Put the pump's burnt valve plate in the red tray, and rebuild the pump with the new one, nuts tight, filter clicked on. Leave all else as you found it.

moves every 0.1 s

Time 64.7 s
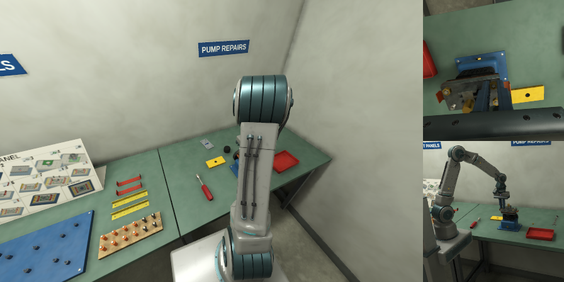C540 R543636388500600500412500453012e524528318 E480541

R499501500500437501500
R499501500500437501500
R499501500499437500500e507500498
R499501500499438500500
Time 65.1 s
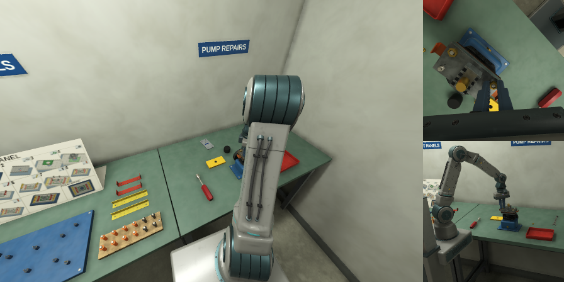C540 R543636388501600500480500402012e528527317 E480541

R499501500499444501500
R499501500500464501500
R499501500500485501510
R499501500500497500509
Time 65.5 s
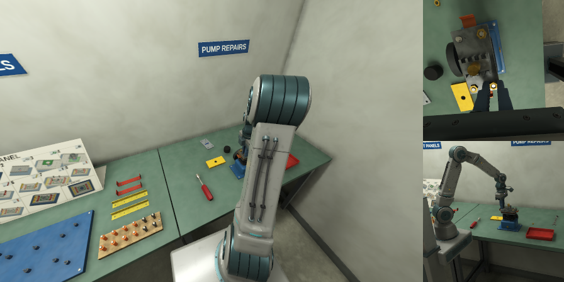C540 R543636387500600501533500406017e530527316 E480541

hold
hold
R501500499500504500500
R500500500500525500500
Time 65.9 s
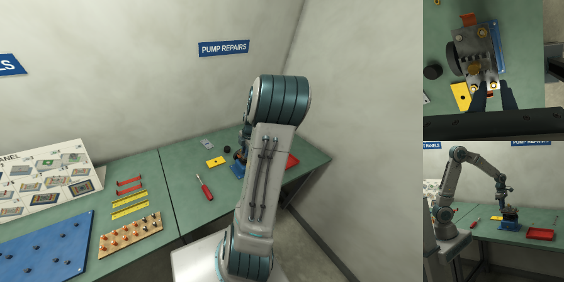C540 R543636387501600500532500405022e530527317 E480541

R500500500500547500500
R500500500500560500500
R500500500500563500500
R500499500500563500500
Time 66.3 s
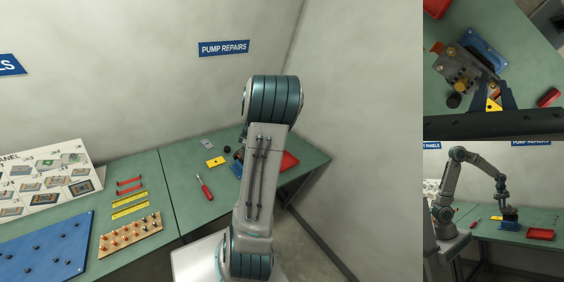C540 R543636387500600500460500408021e527527317 E480541

R500499500501563499500
R501500500501563499500
R500500500500563500500
R500500500500563500500
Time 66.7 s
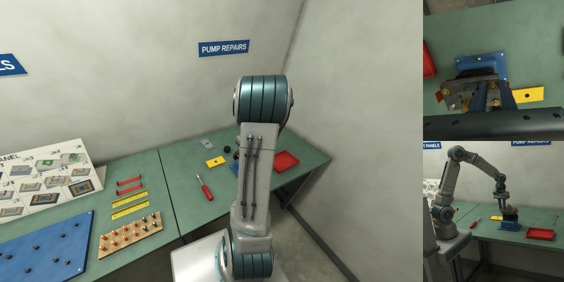C540 R543636387500600500404500472021e523528318 E480541

R500500501500563500500
R500500500500563499500e485503504
R500500500500563499500
R500500500501562500500
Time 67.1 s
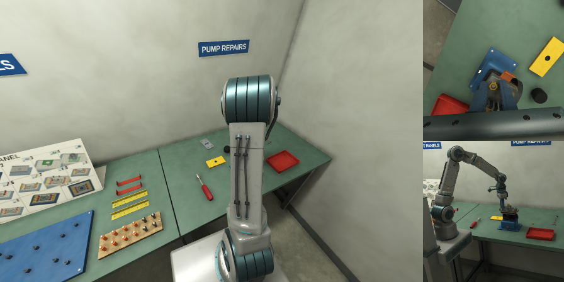C540 R543636388500600500417501556021e517528320 E480541

R500500500501563500500
R501500500501563500500
R500500500500563499500
R500500500500563499500
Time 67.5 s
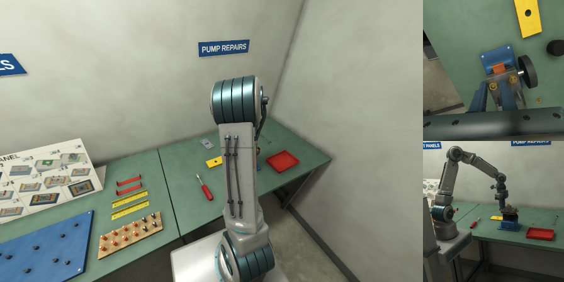C540 R543636388500600500490500599021e512530321 E480541

R500500500500563500500
R500500500501562500500e479507507
R500500500501562499500
R500500500500563499500
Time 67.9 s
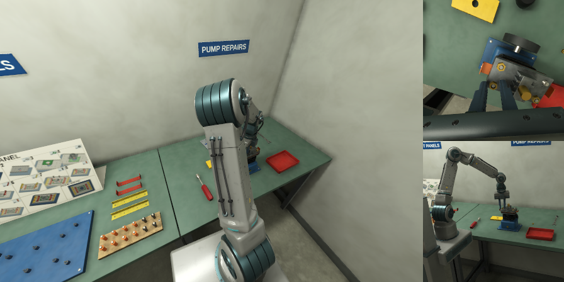C540 R543636388500600500570500572021e504533324 E480541

R500500500500563500500
R501500500501562500500
R500500499501557499500
R500500500500537499500
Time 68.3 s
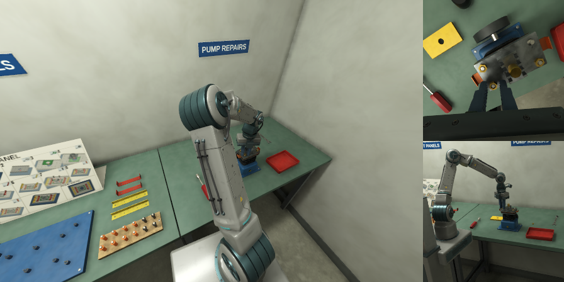C540 R543636388500600500600500495021e495537327 E480541

hold
R501500500500502500500
hold
hold
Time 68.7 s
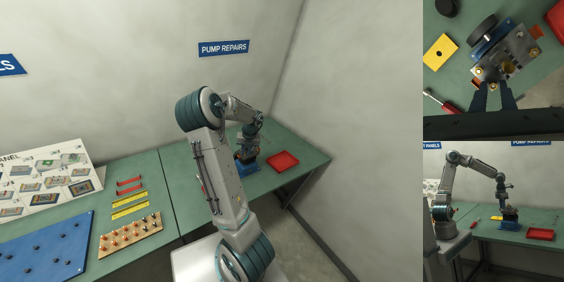C540 R543636388500600500598500482021e493538328 E480541

R500500500500500500479
hold
R500500500
hold
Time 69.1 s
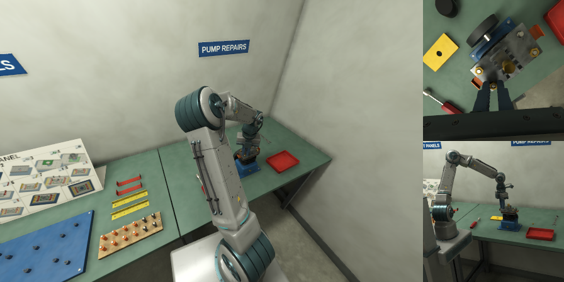C540 R543636388500600500598500482012e493538327 E480541

R500500500500487500500
R500500500500463500500
R500500500499445501500
R500500500499438501500
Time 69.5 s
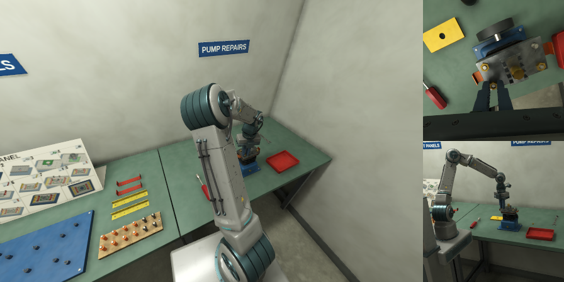C540 R543636388500600500597500524012e498535326 E480541

R500500500499437501500
R500500500500437501500
R499500500500437501500
R499500500499437501500
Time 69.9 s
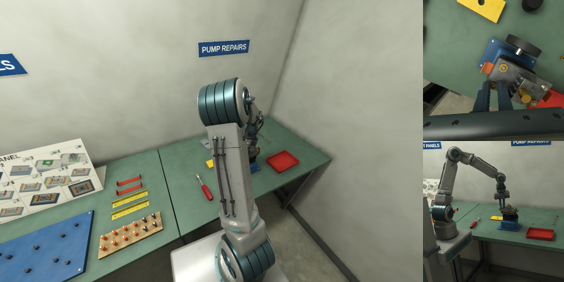C540 R543636388500600500544499590012e507531322 E480541

R499501500499437501500
R499501500499437501500
R499501500499438501500
R499501500499438501500
